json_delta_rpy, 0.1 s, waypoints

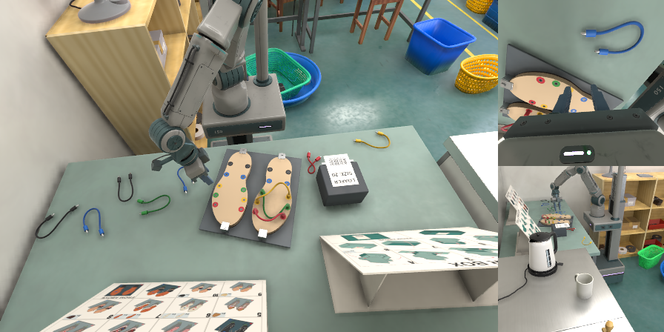R 455 -87 870, -6 22 -97, -95 -32 -1, 37. Camera 884 64 1516, -57 -2 -82, 8 99 -8

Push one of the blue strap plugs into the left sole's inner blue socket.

{"arm": {"position": {"x": -20.9, "y": -36.5, "z": -1.4}, "rotation": {"roll": 13.0, "pitch": 4.6, "yaw": -23.5}, "grip": 0.38}}
